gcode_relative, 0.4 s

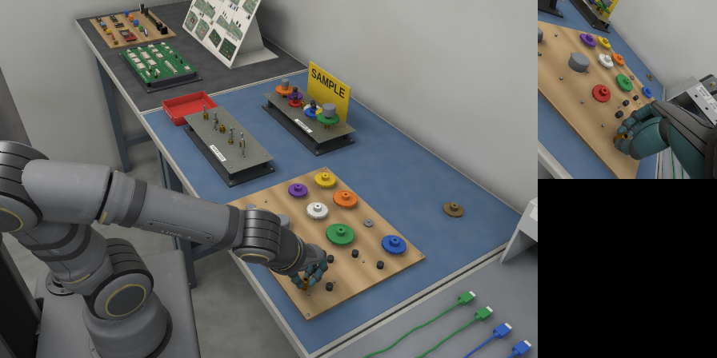R 375 -42 21, 0 0 -100, 95 31 0, 6, tips 13 31 104, 20 49 105, 5 50 105. Base. Camera 179 -505 669, 20 74 -64, 97 -25 1

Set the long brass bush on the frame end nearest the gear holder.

G91 G1 X0.4 Y0.1 Z17.9 A0.0 B0.0 C0.0 S0.0
